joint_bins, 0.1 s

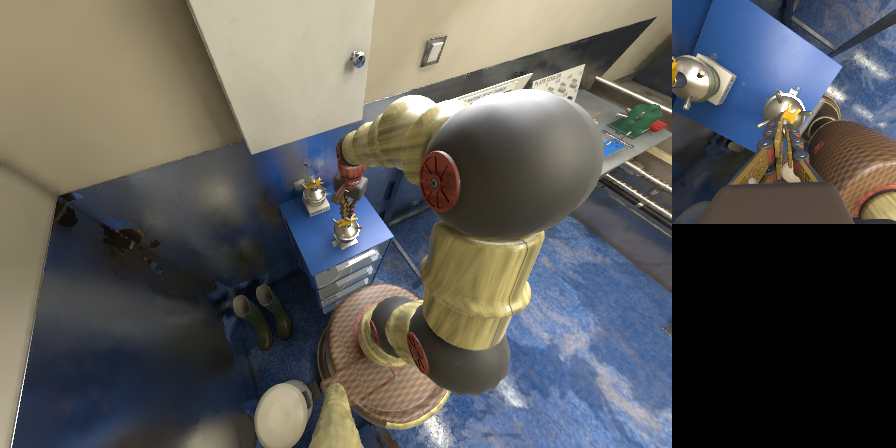R joints 12 -12 30 115 0 47 44, 418 -83 197, 0 0 -100, -83 -56 0, 4. Torso joints 256. Camera 36 159 853, 47 -24 -85, -45 -89 0

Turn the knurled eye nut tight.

128 128 128 128 128 128 171 0 128
